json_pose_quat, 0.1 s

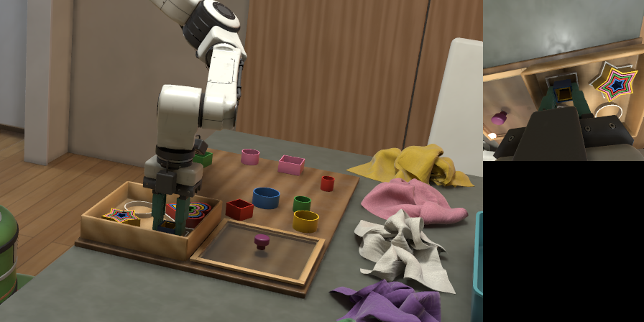R 750 -270 51, 0 0 -100, -99 -15 0, 32. Base. Camera 1384 -1466 643, -37 87 -32, 90 42 11
{"arm": {"position": [0.750, -0.270, 0.051], "rotation": [0.001, -0.759, 0.651, 0.001], "gripper": 0.032}, "base": [0.000, 0.000, 0.000]}

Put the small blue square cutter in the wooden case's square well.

{"arm": {"position": [0.750, -0.270, 0.049], "rotation": [0.000, -0.758, 0.652, 0.001], "gripper": 0.047}}
